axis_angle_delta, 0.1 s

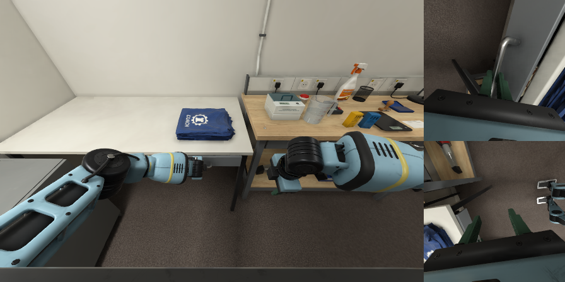R 416 -219 963, 24 -1 -97, -97 -1 -24, 60. L 629 72 776, 63 1 -78, 78 0 63, 12. Base. Head 0 42. Camera 138 0 1415, 74 0 -67, 0 -100 0

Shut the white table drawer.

right position: 0.0 0.0 0.0
left position: 0.5 0.0 0.0; rotation: 0.10 -0.50 -0.86 0.5; gripper: 0.0
base: 0.0 0.0 0.0
head: -0.1 0.0
